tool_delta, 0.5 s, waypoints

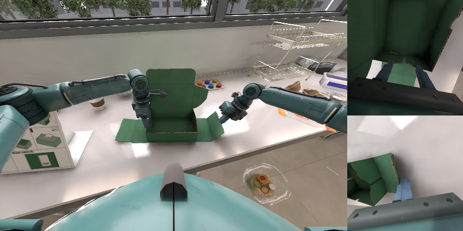R 231 449 384, -40 92 0, 92 40 3, 0. L -124 411 370, 0 100 0, 3 0 -100, 59. Base. Head 0 46. Camera 1324, 0 72 70, 100 0 0

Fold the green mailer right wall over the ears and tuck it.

R501467504504499500551 L499500515499500500501 B500500500
